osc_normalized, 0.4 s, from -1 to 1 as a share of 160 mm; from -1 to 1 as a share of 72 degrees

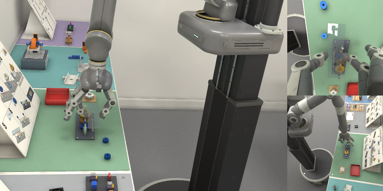R 477 -6 860, 3 2 -100, 98 -18 2, 38, tips 0 -31 176, 30 94 176, 0 29 177, -30 96 176. Camera 750 1143 1502, -33 -84 -43, -94 33 10

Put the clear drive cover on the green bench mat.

[-0.134, 0.519, -0.137, 0.013, -0.005, 0.006, 0.70, 0.000, 0.000, 0.000, 0.000, 0.000, 0.000, 0.000, 0.000, 0.000, 0.000, 0.000, 0.000]
